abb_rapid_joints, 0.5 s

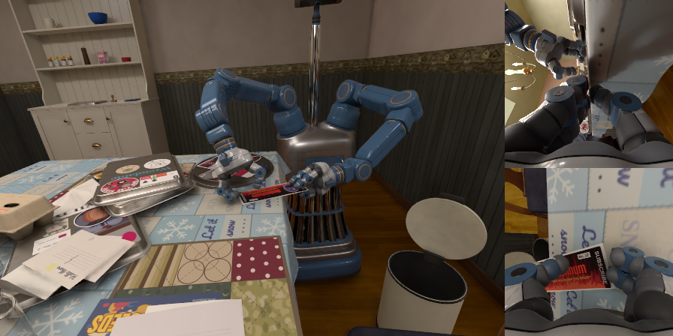R joints 52 55 49 67 144 -53 -90, 609 -387 792, 37 33 -87, -11 -91 -40, 46, tips 0 -35 108, 15 33 109, -14 34 110. L joints 11 87 37 80 85 31 -171, 556 -224 763, 29 -96 -3, -1 3 -100, 0, tips 0 10 115, 15 -7 119, -15 -7 119. Torso joints 24. Camera 1192 -394 1092, -92 5 -38, 8 99 -6
T_ROB_R: MoveAbsJ [51.8,54.8,49.3,66.7,143.7,-53.1,-90.1], vmax, fine, tool0;
T_ROB_R: g_MoveTo 46.4;
T_ROB_R: Set_thumb [0.0,-35.4,108.2];
T_ROB_R: Set_index [15.3,33.4,109.1];
T_ROB_R: Set_middle [-13.6,33.8,110.1];
T_ROB_L: MoveAbsJ [10.7,86.8,36.9,80.2,84.5,31.5,-170.6], vmax, fine, tool0;
T_ROB_L: g_MoveTo 0.0;
T_ROB_L: Set_thumb [0.0,10.2,114.7];
T_ROB_L: Set_index [15.0,-7.4,119.4];
T_ROB_L: Set_middle [-15.4,-7.0,119.2];
Set_torso [24.2];

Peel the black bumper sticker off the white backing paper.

T_ROB_R: MoveAbsJ [53.0,58.0,52.7,64.8,143.4,-55.8,-89.5], vmax, fine, tool0;
T_ROB_R: g_MoveTo 42.1;
T_ROB_R: Set_thumb [0.0,-35.5,108.1];
T_ROB_R: Set_index [15.3,32.8,109.3];
T_ROB_R: Set_middle [-24.9,25.3,107.2];
T_ROB_L: MoveAbsJ [10.2,86.9,36.8,79.6,84.2,31.4,-169.8], vmax, fine, tool0;
T_ROB_L: Set_thumb [0.0,-3.6,105.3];
T_ROB_L: Set_index [15.2,4.9,112.3];
T_ROB_L: Set_middle [-15.2,4.9,112.1];
